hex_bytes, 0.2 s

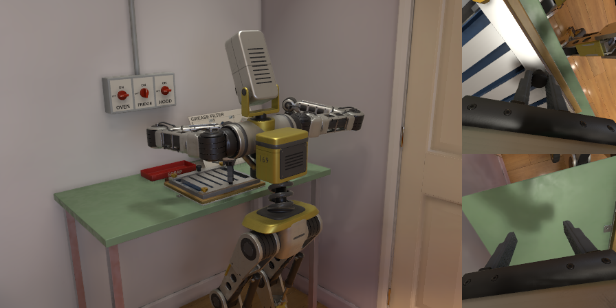R 261 524 1953, 0 100 0, -78 0 -62, 80. L -17 581 1707, 0 100 0, -12 0 -99, 24. Base. Camera 652, -1 27 96, 100 3 0

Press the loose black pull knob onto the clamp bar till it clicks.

80080080080080080046880180084F80C7FB74DFFF800800800
